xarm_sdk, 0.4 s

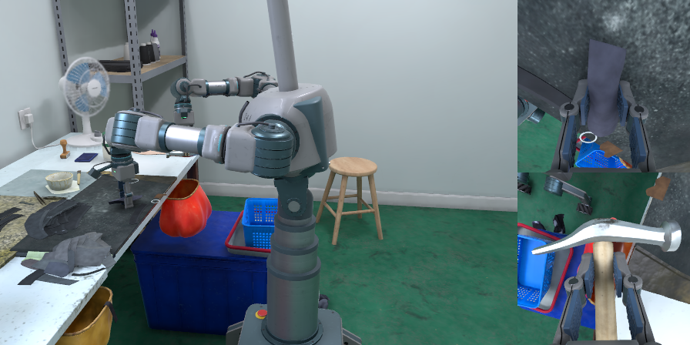R 417 -328 877, -12 32 -94, 94 35 0, 20. L 553 -90 767, 0 0 -100, 70 -72 0, 29. Base. Camera -48 1206 1374, 12 -93 -35, -99 -13 0
right.set_servo_cartesian([417.0, -327.6, 876.9, 179.7, -20.0, 110.7])
right.set_gripper_position(181)
left.set_servo_cartesian([553.1, -89.8, 767.0, 180.0, 0.3, 44.3])
left.set_gripper_position(255)
base.move(0.0, 0.0, 0.0)

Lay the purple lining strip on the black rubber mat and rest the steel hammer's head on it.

right.set_servo_cartesian([416.7, -327.7, 878.4, 179.6, -20.1, 110.8])
right.set_gripper_position(0)
left.set_servo_cartesian([552.7, -89.7, 767.4, 180.2, 0.2, 44.3])
left.set_gripper_position(601)
base.move(0.1, 0.0, 0.0)
